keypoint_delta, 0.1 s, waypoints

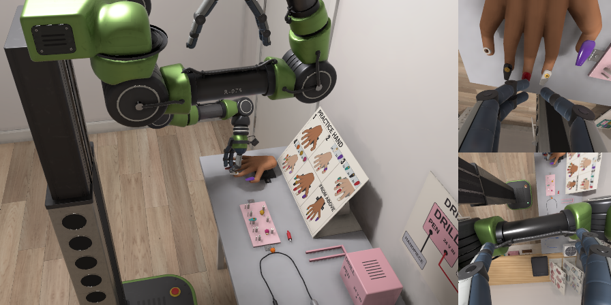R 13 393 807, 0 100 0, 98 0 22, 126, tips 0 -75 146, 12 74 147, -12 74 147. L 43 1153 1274, -25 97 -8, 34 1 -94, 17, tips 0 18 145, 12 -17 146, -12 -17 147. Base. Camera 2021, 2 65 76, 100 -3 0

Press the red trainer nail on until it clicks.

R499500500500500500500499500 L500503499501501500501501500t500500500i500500500m500501500 B500500500
